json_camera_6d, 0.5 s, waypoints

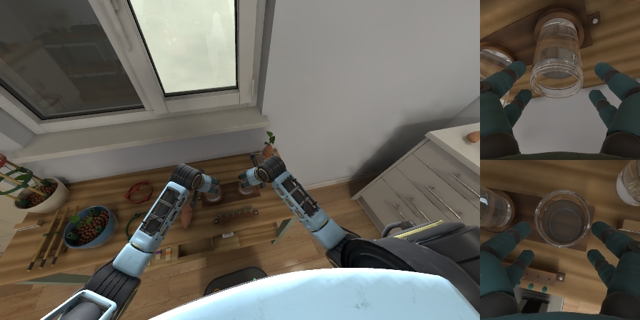R 46 83 715, -25 25 94, 91 -27 31, 64, tips 19 -39 131, 19 42 131, -19 42 131, -19 -41 131. L -144 112 696, 8 27 96, -98 -14 12, 73, tips 18 45 131, 19 -44 131, -19 -43 131, -19 44 131. Base. Camera 767, 0 -62 -78
{"right": {"position": [0.046, 0.083, 0.715], "rotation": [-0.334, -0.930, 0.155, 0.909, -0.274, 0.313], "gripper": 0.064, "thumb": [0.019, -0.039, 0.131], "index": [0.019, 0.042, 0.131], "middle": [-0.019, 0.042, 0.131], "ring": [-0.019, -0.041, 0.131]}, "left": {"position": [-0.144, 0.112, 0.696], "rotation": [-0.170, 0.951, -0.258, -0.983, -0.143, 0.118], "gripper": 0.073, "thumb": [0.018, 0.045, 0.131], "index": [0.019, -0.044, 0.131], "middle": [-0.019, -0.043, 0.131], "ring": [-0.019, 0.044, 0.131]}, "base": [0.000, 0.000, 0.000]}

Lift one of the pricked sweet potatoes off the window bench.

{"right": {"position": [0.051, 0.132, 0.594], "rotation": [0.060, -0.972, 0.228, 0.472, 0.229, 0.852], "gripper": 0.042, "thumb": [0.019, -0.031, 0.130], "index": [0.019, 0.030, 0.130], "middle": [-0.019, 0.030, 0.131], "ring": [-0.019, -0.029, 0.131]}, "left": {"position": [-0.264, 0.128, 0.669], "rotation": [0.018, 0.885, -0.466, -0.999, 0.030, 0.018], "gripper": 0.054, "thumb": [0.018, 0.037, 0.131], "index": [0.019, -0.037, 0.131], "middle": [-0.019, -0.036, 0.131], "ring": [-0.019, 0.037, 0.131]}, "base": [0.000, 0.000, 0.000]}
